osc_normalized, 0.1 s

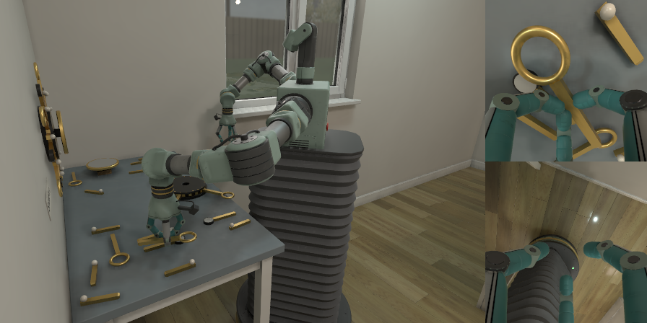R 444 -383 923, 0 0 -100, -83 -56 0, 48, tips 0 -32 146, 28 16 146, -27 16 146. L 347 502 881, 1 0 -100, -51 86 0, 7, tips 0 17 132, 7 -7 130, -6 -7 131. Base. Camera -54 1166 1404, 24 -91 -35, -97 -26 1

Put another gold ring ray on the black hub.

[0.003, 0.000, -0.002, 0.000, 0.000, 0.000, 0.33, 0.000, 0.000, 0.000, 0.000, 0.000, 0.000, 0.000, 0.000, 0.000, 0.094, -0.100, 0.003, -0.005, -0.002, -0.271, 1.00, 0.000, 0.000, 0.000, 0.004, 0.008, 0.005, 0.000, 0.000, 0.000, 0.000, 0.000, 0.000]
